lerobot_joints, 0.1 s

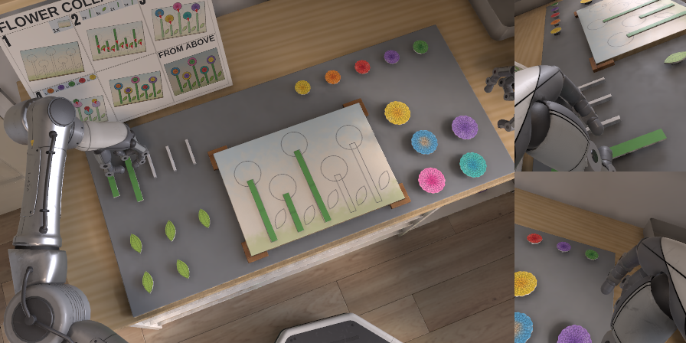R joints 61 99 -54 107 -83 52 -142, 568 -368 160, 2 28 -96, 100 -9 0, 40, tips 13 12 129, 16 89 130, 7 47 80, -11 44 72. L joints 68 63 -53 65 124 -92 -55, 658 376 52, -28 -5 -96, -19 98 0, 6, tips 17 -35 122, 18 -66 124, 7 -47 80, -11 -44 72. Torso joints 575. Base. Camera 250 194 1089, 31 -7 -95, -24 -97 0
{"right_j1.pos": 61.3, "right_j2.pos": 99.4, "right_j3.pos": -53.6, "right_j4.pos": 107.1, "right_j5.pos": -83.3, "right_j6.pos": 52.2, "right_j7.pos": -141.9, "right_grip.pos": 38, "right_thumb_x.pos": 12.8, "right_thumb_y.pos": 12.4, "right_thumb_z.pos": 128.9, "right_index_x.pos": 16.5, "right_index_y.pos": 89.2, "right_index_z.pos": 130.4, "right_middle_x.pos": 6.6, "right_middle_y.pos": 47.1, "right_middle_z.pos": 80.4, "right_ring_x.pos": -11.0, "right_ring_y.pos": 43.5, "right_ring_z.pos": 71.6, "left_j1.pos": 68.3, "left_j2.pos": 62.6, "left_j3.pos": -53.2, "left_j4.pos": 65.2, "left_j5.pos": 123.8, "left_j6.pos": -92.3, "left_j7.pos": -54.9, "left_grip.pos": 6, "left_thumb_x.pos": 17.1, "left_thumb_y.pos": -34.8, "left_thumb_z.pos": 122.0, "left_index_x.pos": 18.2, "left_index_y.pos": -66.4, "left_index_z.pos": 123.9, "left_middle_x.pos": 7.0, "left_middle_y.pos": -46.9, "left_middle_z.pos": 79.7, "left_ring_x.pos": -10.8, "left_ring_y.pos": -43.5, "left_ring_z.pos": 71.6, "t1.pos": 574.8, "forward.pos": 0.0, "left.pos": 0.0, "turn_left.pos": 0.0}

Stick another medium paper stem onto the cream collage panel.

{"right_j1.pos": 61.4, "right_j2.pos": 99.4, "right_j3.pos": -53.6, "right_j4.pos": 107.1, "right_j5.pos": -83.3, "right_j6.pos": 52.3, "right_j7.pos": -141.9, "right_grip.pos": 39, "right_thumb_x.pos": 12.6, "right_thumb_y.pos": 11.6, "right_thumb_z.pos": 128.5, "right_index_x.pos": 15.6, "right_index_y.pos": 89.1, "right_index_z.pos": 130.0, "right_middle_x.pos": 6.6, "right_middle_y.pos": 46.9, "right_middle_z.pos": 80.8, "right_ring_x.pos": -10.9, "right_ring_y.pos": 43.5, "right_ring_z.pos": 71.9, "left_j1.pos": 68.1, "left_j2.pos": 62.5, "left_j3.pos": -53.3, "left_j4.pos": 65.1, "left_j5.pos": 123.7, "left_j6.pos": -92.2, "left_j7.pos": -55.1, "left_grip.pos": 5, "left_thumb_x.pos": 16.7, "left_thumb_y.pos": -34.0, "left_thumb_z.pos": 122.0, "left_index_x.pos": 18.2, "left_index_y.pos": -66.0, "left_index_z.pos": 123.9, "left_middle_x.pos": 6.9, "left_middle_y.pos": -47.0, "left_middle_z.pos": 79.8, "left_ring_x.pos": -10.8, "left_ring_y.pos": -43.5, "left_ring_z.pos": 71.7, "t1.pos": 574.7, "forward.pos": 0.0, "left.pos": 0.1, "turn_left.pos": 0.0}
